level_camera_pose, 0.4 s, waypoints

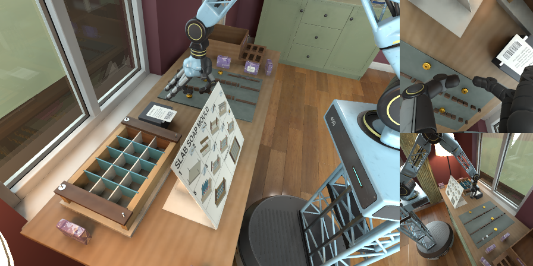R 16 582 809, -1 100 0, -98 -1 -20, 26, tips 0 -26 158, 30 123 159, 0 23 160, -30 123 159. Base. Camera 726, 4 72 70, 100 -6 0
R504646452499600500402499480026t500500500i500500500m500500500r500500500 B500500500

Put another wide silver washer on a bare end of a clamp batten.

R530648481499600501400499499026i500502498r500503497
